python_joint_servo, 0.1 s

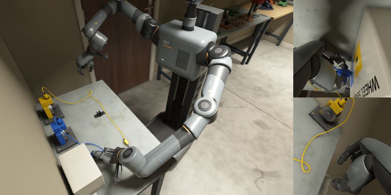R joints 95 115 -100 125 -116 67 -128, 449 -403 150, -12 -25 -96, 94 -33 -3, 19, tips 16 21 124, 26 71 125, 6 43 75, -13 40 67. L joints 64 33 -81 40 -30 56 -66, 720 21 49, 42 -90 -7, 38 11 92, 0, tips 12 -36 122, 25 -62 125, 6 -45 64, -14 -43 57. Torso joints 599. Base. Camera 881 416 769, -57 -45 -69, -65 75 5
right.servo_j([1.661, 2.000, -1.746, 2.189, -2.032, 1.161, -2.234])
right.gripper.move(0.019)
right.move_thumb(0.016, 0.021, 0.124)
right.move_index(0.026, 0.071, 0.125)
right.move_middle(0.006, 0.043, 0.075)
right.move_ring(-0.013, 0.040, 0.067)
left.servo_j([1.126, 0.583, -1.414, 0.694, -0.525, 0.971, -1.155])
left.gripper.move(0.000)
left.move_thumb(0.012, -0.036, 0.122)
left.move_index(0.025, -0.062, 0.125)
left.move_middle(0.006, -0.045, 0.064)
left.move_ring(-0.014, -0.043, 0.057)
torso.move(0.599)
base.move(0.000, 0.000, 0.000)

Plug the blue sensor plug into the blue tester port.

right.servo_j([1.662, 2.001, -1.746, 2.190, -2.032, 1.162, -2.234])
right.gripper.move(0.020)
right.move_thumb(0.017, 0.021, 0.124)
right.move_ring(-0.013, 0.040, 0.066)
left.servo_j([1.126, 0.587, -1.413, 0.700, -0.525, 0.970, -1.155])
left.gripper.move(0.003)
left.move_thumb(0.012, -0.033, 0.122)
left.move_index(0.025, -0.064, 0.125)
left.move_ring(-0.013, -0.043, 0.057)
